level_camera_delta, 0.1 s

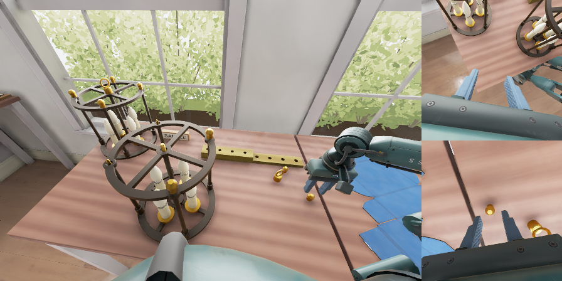R 345 461 283, -1 100 -1, -99 -1 13, 38. L -511 163 240, 29 90 31, 73 0 -69, 51. Base. Camera 517, 0 66 75, 100 0 0

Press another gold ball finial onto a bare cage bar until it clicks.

R502525497500500500500 L500500500 B500500500
